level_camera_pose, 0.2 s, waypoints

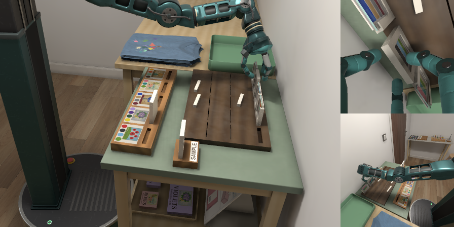R 343 553 1090, 22 97 -4, -35 11 93, 46, tips 0 -35 152, 20 12 152, -31 18 152. Base. Camera 649, 2 56 83, 100 -3 0
R586638522522597496465511593046t500500500i500500500m500500500 B500500500

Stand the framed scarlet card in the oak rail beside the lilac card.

R585639523522597496465512593046
